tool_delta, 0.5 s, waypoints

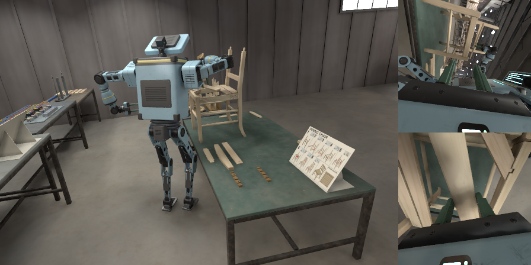R 26 431 2287, 12 99 9, -85 15 -51, 51. L -611 571 2211, 98 0 19, 1 -100 0, 44. Base. Camera 1517, -3 36 93, 100 8 0

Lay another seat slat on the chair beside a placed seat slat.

R499500499500500500490 L501500500500500500500 B581539412
